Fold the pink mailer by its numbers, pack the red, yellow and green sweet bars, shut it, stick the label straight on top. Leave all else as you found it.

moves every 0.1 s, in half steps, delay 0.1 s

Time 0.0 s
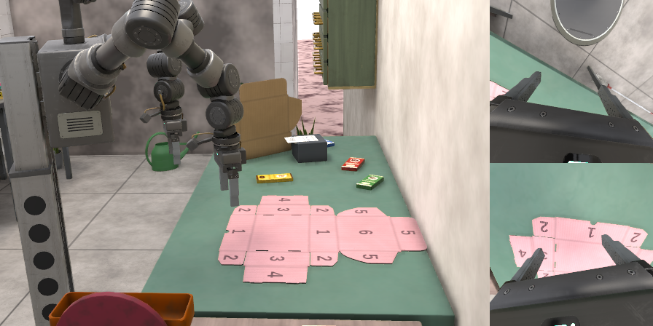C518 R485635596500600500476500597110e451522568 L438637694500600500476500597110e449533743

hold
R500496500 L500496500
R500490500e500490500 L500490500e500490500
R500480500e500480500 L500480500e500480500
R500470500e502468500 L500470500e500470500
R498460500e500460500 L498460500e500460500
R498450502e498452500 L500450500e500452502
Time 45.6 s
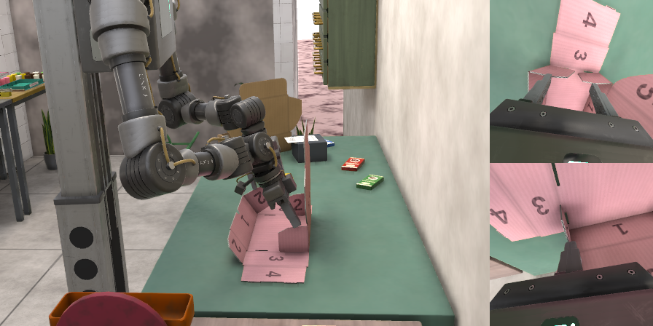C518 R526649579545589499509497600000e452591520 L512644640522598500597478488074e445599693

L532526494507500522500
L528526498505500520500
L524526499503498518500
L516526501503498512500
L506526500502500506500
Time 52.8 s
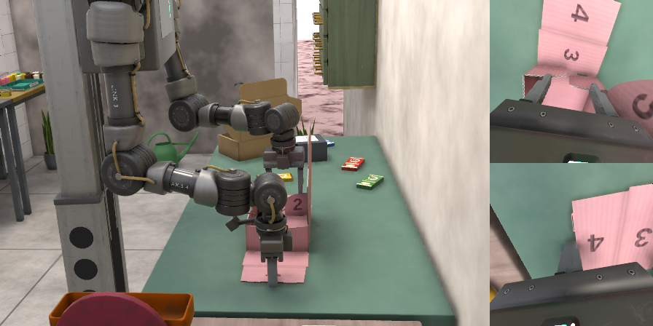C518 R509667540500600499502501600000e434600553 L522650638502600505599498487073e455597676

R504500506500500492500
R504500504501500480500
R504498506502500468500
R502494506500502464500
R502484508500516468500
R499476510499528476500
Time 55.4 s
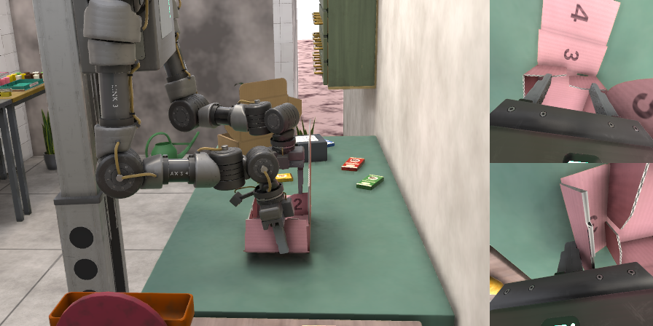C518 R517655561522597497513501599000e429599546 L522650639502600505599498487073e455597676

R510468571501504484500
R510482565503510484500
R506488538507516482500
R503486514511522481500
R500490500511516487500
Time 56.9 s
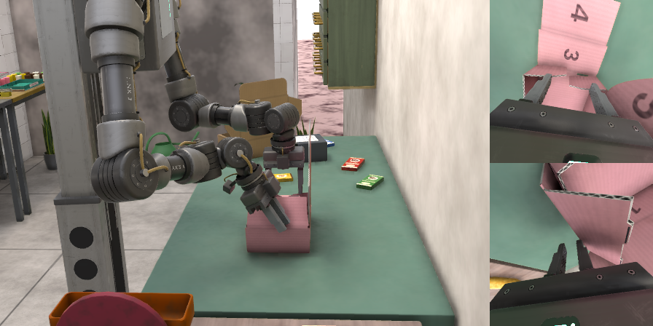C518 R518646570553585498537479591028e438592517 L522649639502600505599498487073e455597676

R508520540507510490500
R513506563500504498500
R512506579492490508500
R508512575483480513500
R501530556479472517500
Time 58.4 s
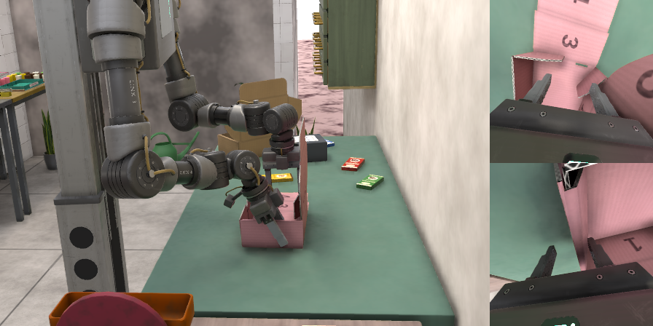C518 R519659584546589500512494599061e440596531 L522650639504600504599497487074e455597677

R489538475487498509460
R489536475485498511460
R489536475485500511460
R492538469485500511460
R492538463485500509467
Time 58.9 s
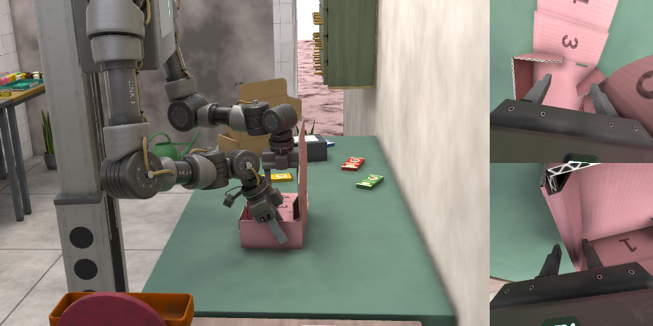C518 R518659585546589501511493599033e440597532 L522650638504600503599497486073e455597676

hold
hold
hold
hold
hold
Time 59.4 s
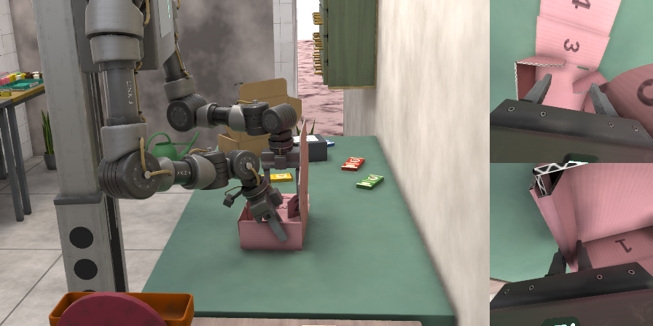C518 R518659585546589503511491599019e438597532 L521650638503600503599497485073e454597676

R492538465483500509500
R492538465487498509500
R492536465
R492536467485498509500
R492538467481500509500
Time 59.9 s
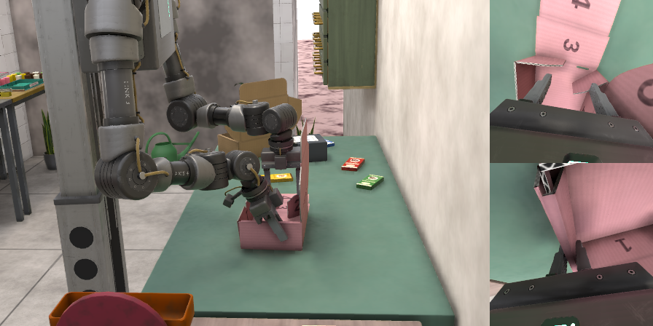C518 R518659585546589504511490599016e436597532 L521650638503600503599497485073e454597676

R492538467477502509500
hold
hold
hold
R494538470490496507500
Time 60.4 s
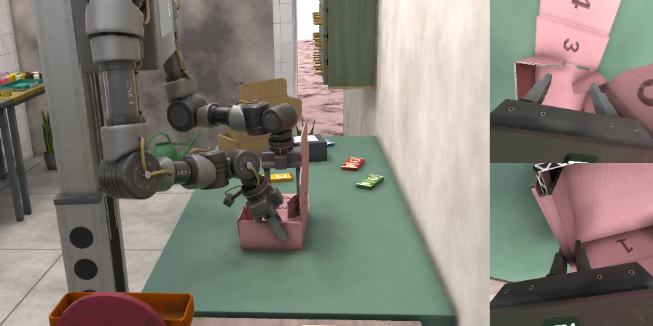C518 R518658585545589502512492599016e438597532 L521650638503600503599497485073e454597676

R492538469494494508500
hold
hold
R494538470486498507500
R494538470479500509500
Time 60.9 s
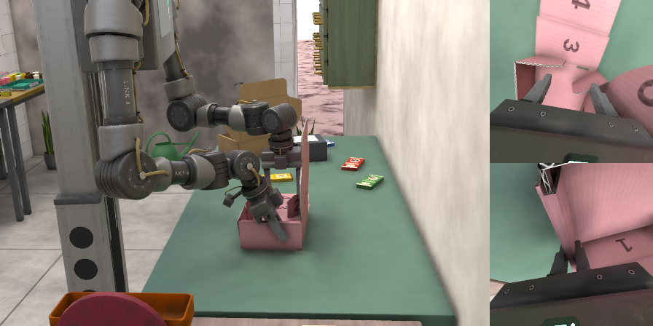C518 R518658584545589504511490599014e437597532 L521650638503600503599497485073e454597676

R492538469479502509500
hold
hold
hold
R493534474 L504520506
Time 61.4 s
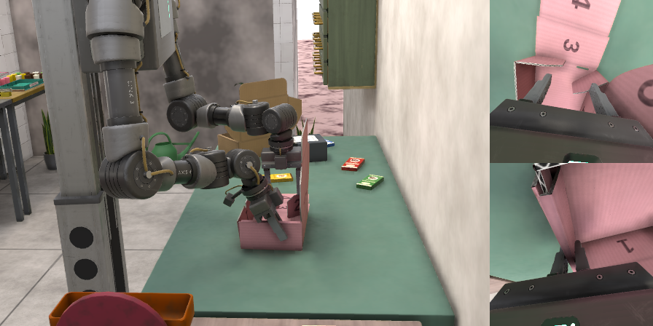C518 R518658584545589501512493599014e439597532 L521650638503600503599497485073e454597676

R495530480486502507500 L502520504
R497524484486504507500 L500520504
R499518490 L498520502
R500512496490504507500
R502508500
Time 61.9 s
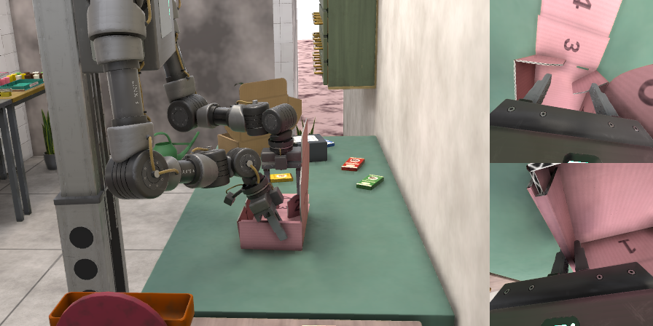C518 R518658584544590497515496599012e442597532 L521650638504600504599497487074e454597677

R502508500494502504500
hold
hold
hold
hold
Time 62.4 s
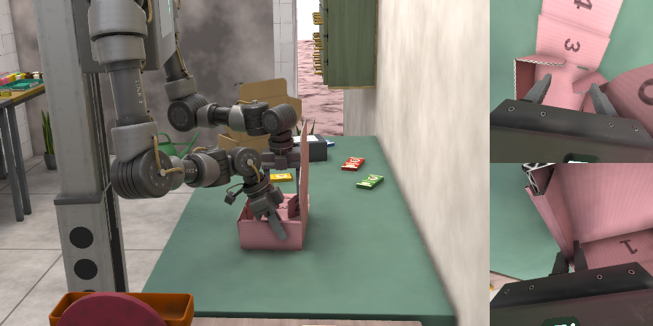C518 R518658584543590494516499599009e444597533 L521650638504600505599497488074e455597677

hold
R502516502500498502497
R500524504
R500534504
R498542502
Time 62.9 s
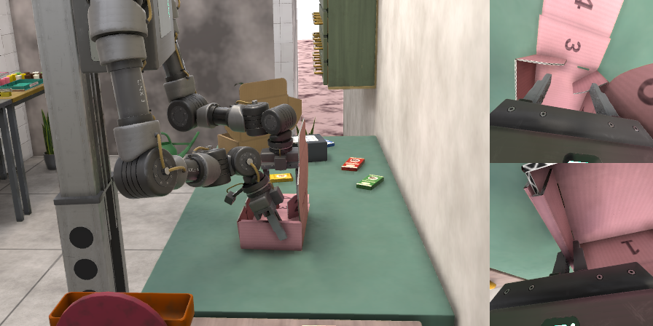C518 R518658584543590493517500599009e447596533 L521650638504600505599497488074e455597677

R498550502500498502508
R498556502
R508500498500500502508 L508504500500500502500
hold
hold
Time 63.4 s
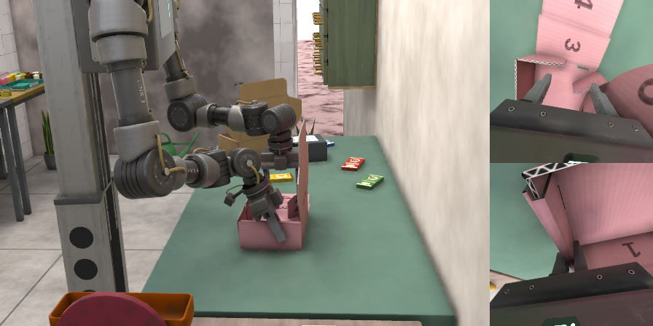C518 R518659584542590493517500599010e446597533 L522650638505600504599496488074e454597677

hold
R498498502
hold
hold
hold
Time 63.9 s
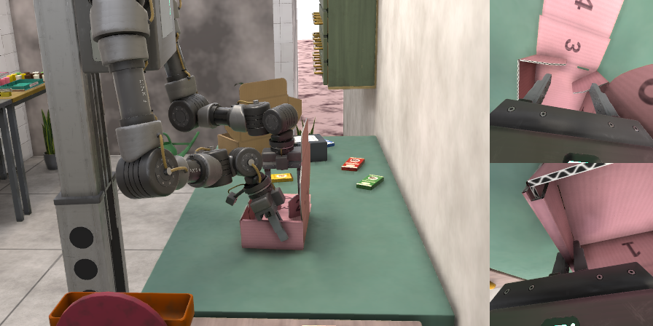C518 R519659584542590492517501599010e447596533 L522650638504600504599497488074e455597677

R500504502500500500490 L500490502493500484460
R500508502 L500476508486496465460
R498510500 L498476532480480455460
R496512500 L499484558477462453460
R496514498 L502496580474450458460
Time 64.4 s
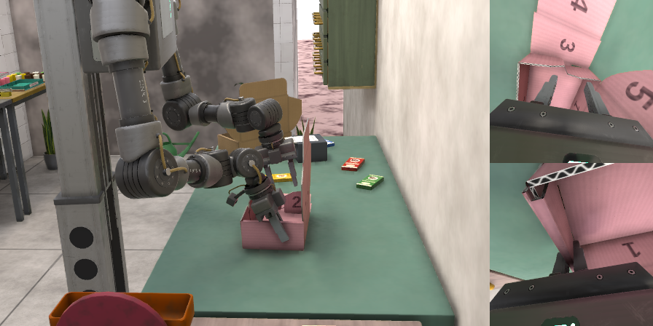C518 R519660584543590493517500599009e446596533 L522646641527596496596473498045e449598688

R496518498 L503504586474446468462e476472635
L507512591475442483500e458482578
L507518585476442495500
L512524575481446513500
L512530565482452527500
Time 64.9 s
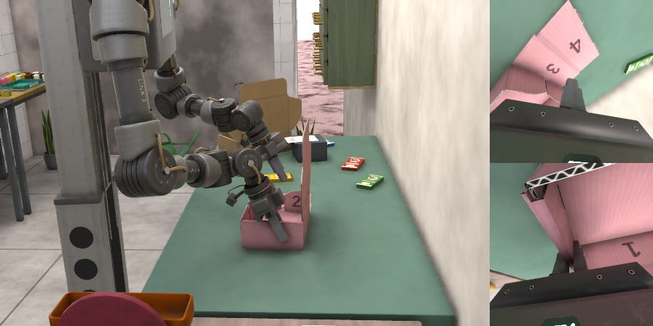C518 R519660584543590493517500599009e446596534 L523647663546589496579461548000e439595714

L512538565484450537500
L510544567486444543500
L512544567488438543500
L513542563490436541500
L511536555494440534500
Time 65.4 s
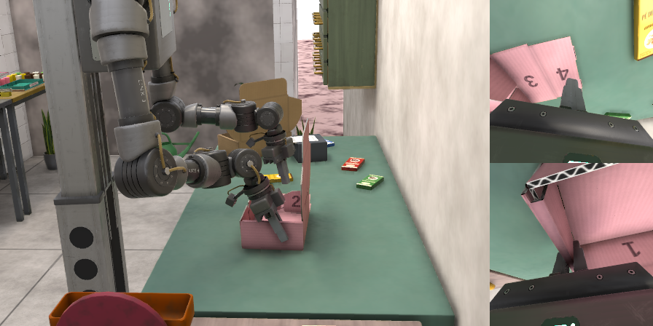C518 R519660584544590493517500599009e446596533 L525657679517599498554492584000e438599686

L510526539499450524500
L507514522501468512500
hold
hold
hold
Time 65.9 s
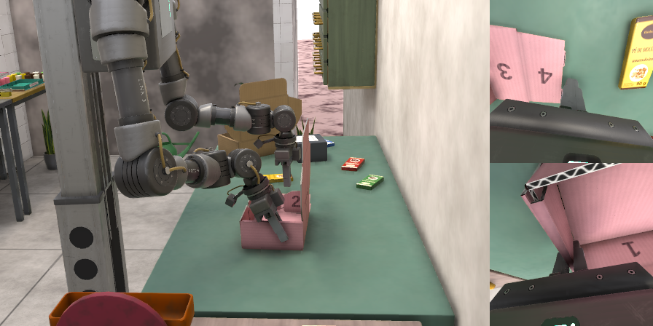C518 R519659584544589493517500599009e446596533 L527662686503600499527500596000e448598685

hold
hold
hold
L504502498
L506504496
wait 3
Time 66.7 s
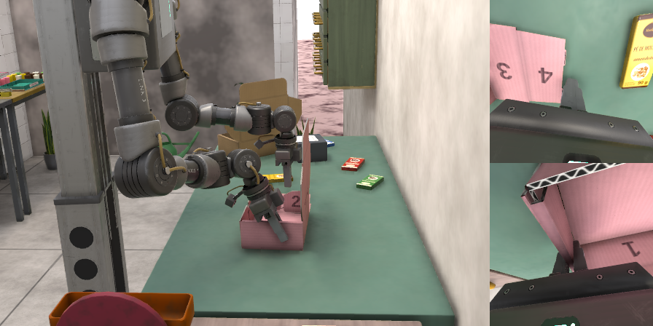C518 R519659584545589492517500599009e446596533 L527662686503600499527500596000e449598685

L502512496502500504500
L502522494502500506500
L504526494502500506500
L504520496
L502512494
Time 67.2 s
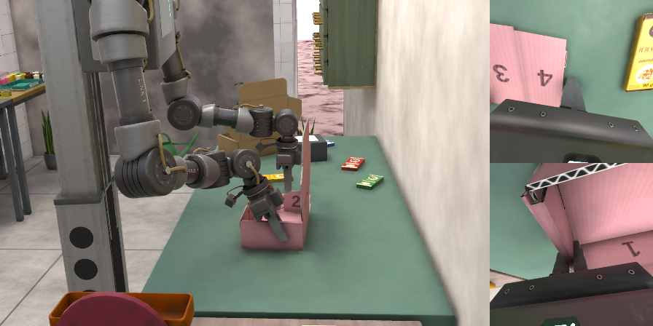C518 R519659584545589492517500599009e446596533 L527665685500600500527500596000e451598685

L500508492
L501504490
L503502490
hold
L502502496
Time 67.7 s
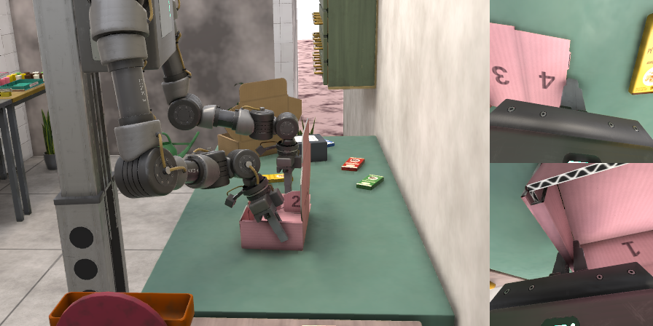C518 R519659584545589492517500599009e446596533 L527667684500600500527500596000e451598685

hold
hold
hold
L502500496496500492500
L502498496495500482500
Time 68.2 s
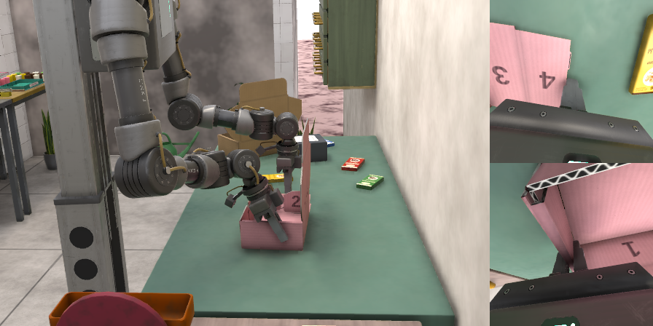C518 R519659584545589492517500599009e446596533 L527667684500600500527500596000e451598685

L502496494492500471500
L502494494490498465500
L500486492492484467500
L501476490495472476500
L501462488497480484500
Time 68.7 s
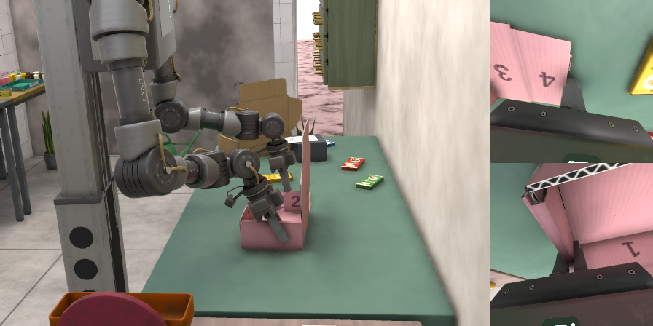C518 R519659584545589492516500599009e447596533 L527665683522597495523500597000e439599681

L501450482498498492500
L502448466498506496500
L503452450
L506462434500502504500
L508472424502502508500
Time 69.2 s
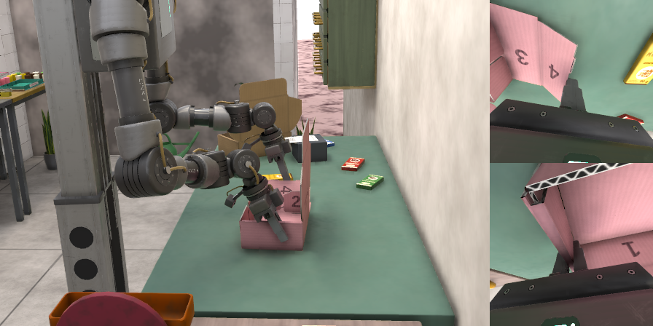C518 R519659584545589492517500599009e447596533 L526654678530595496516499599000e432599680

L510494422501500512500
L512516433501500514500
L514544463501500516500
L516564493501500516500
L511572511501500514500
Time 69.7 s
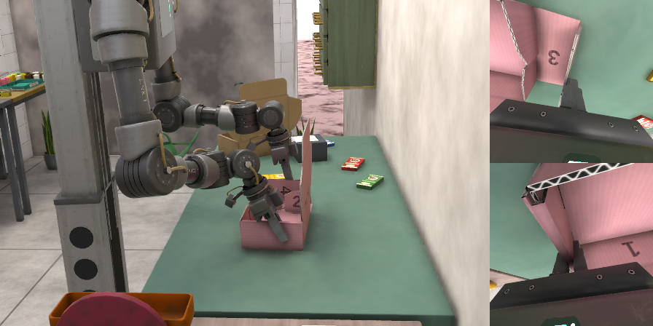C518 R519659584545589492518500598009e447596533 L528653663521598497517499599000e442599685

L507568510499500510500
L504544506500500506500
L500514498500500502500
L501480490500500494500
L499456482499500488500
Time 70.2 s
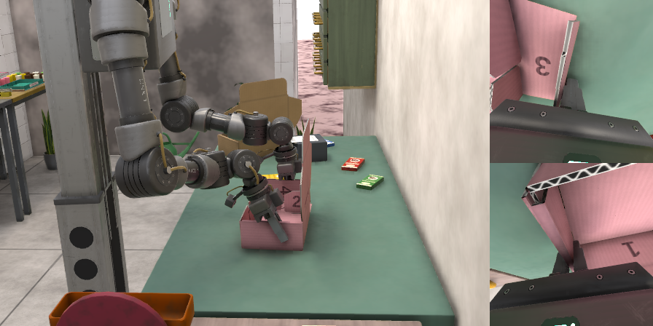C518 R519659584545589492517500599009e447596533 L529665665514599498517500599000e447598681

L498438472497500486500
L496434460497500486500
L495440444497500486500
L494454436497500486500
L492470429495496486500
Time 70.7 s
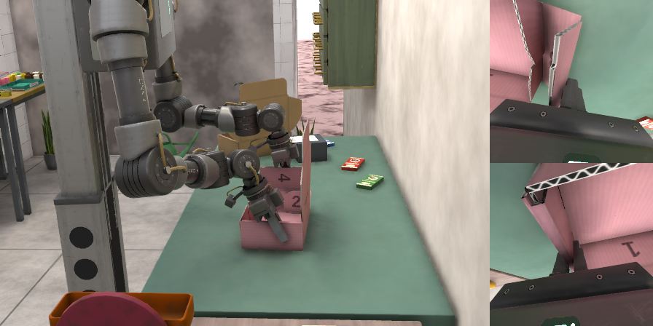C518 R519660583546589492517500599009e447596533 L528652658524597497516499599000e442599685

L492484435493492486500
L494488460487484483500
L501488488485478483500
L502490500487484489500
L502494500494492496500
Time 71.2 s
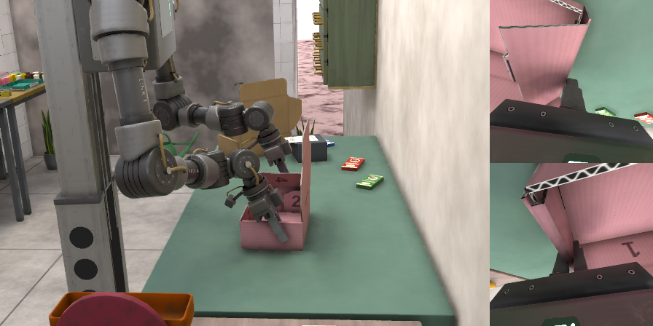C518 R519660583546589492517500599009e447596532 L526646647538592493507505600000e440599691

hold
hold
L504502500
L506502504496496496540
L507500514487486489540
